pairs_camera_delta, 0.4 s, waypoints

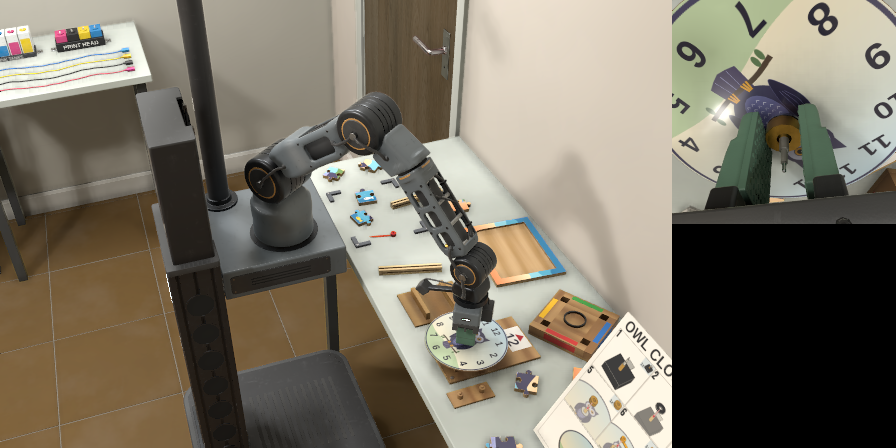R 272 228 1651, 3 79 61, 28 -59 75, 22. Base. Camera 1265, -3 -79 -61

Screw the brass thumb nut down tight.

position x=+0 y=+0 z=+0 rotation rx=+1.4 ry=+35.6 rz=+27.0 grip=-5
